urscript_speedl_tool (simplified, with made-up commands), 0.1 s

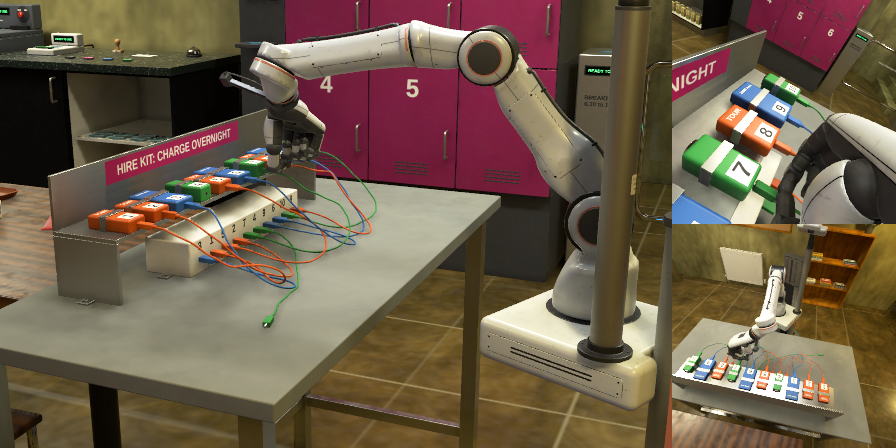R -125 451 1960, -16 98 7, 39 0 92, 0, tips 24 59 153, 27 75 157, 9 62 99, -14 58 88, -31 57 80. Base. Camera 1401, 0 28 96, 100 0 0

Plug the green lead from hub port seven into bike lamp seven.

speedl(in_tool([0.009, -0.005, 0.000, 0.00, 0.00, 0.00]), a=5)
rq_move(255)
set_thumb([0.001, 0.011, -0.010])
set_index([0.001, -0.012, -0.010])
set_middle([0.000, 0.000, -0.013])
set_ring([0.000, 0.000, 0.000])
set_little([0.001, -0.002, -0.016])
set_base([0.000, 0.000, 0.00])
